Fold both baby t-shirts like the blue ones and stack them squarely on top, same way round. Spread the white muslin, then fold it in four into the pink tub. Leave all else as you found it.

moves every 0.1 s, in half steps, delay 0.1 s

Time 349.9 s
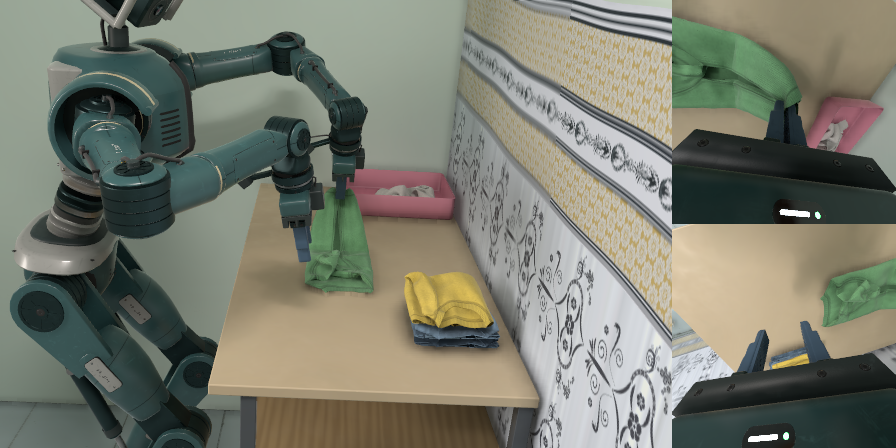C521 R491628535517597517499483598046e439581465 L508636632498593537497463593003e473564674

L498522527512498500500
L500524526504498500500
L499524522496500500500
L498524520490500499500
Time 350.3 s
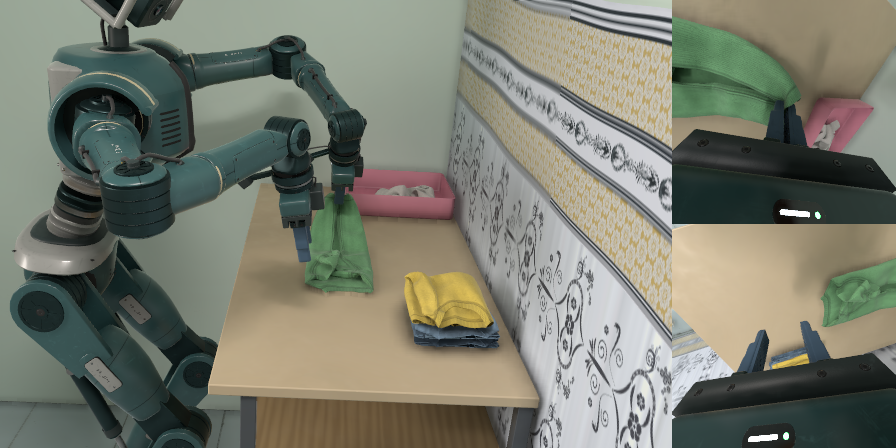C521 R491628535517597517499482598046e439581465 L508640636498590543495457590003e473566675

L500524519490498499500
L499524517490498499500
L498524515490498499500
L499524514490498499500
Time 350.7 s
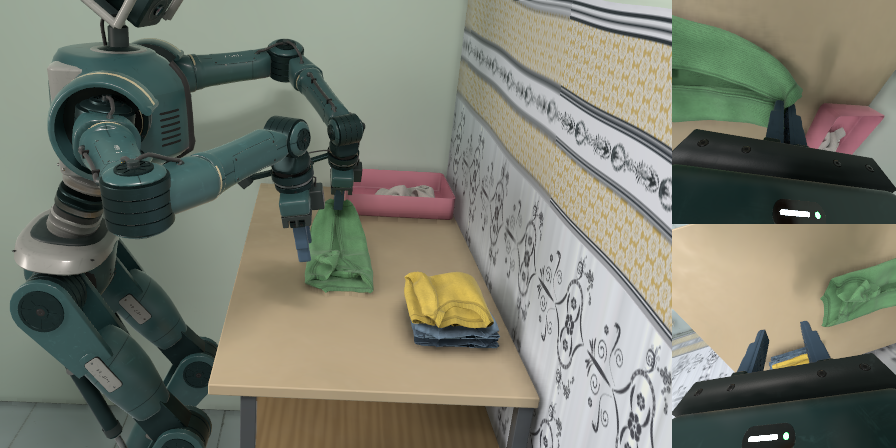C521 R491628535517597517499482598046e439581465 L507645640498593537495463593003e472569681

L500522512491500501500e491504520
L499514505493500500500
hold
L500500500
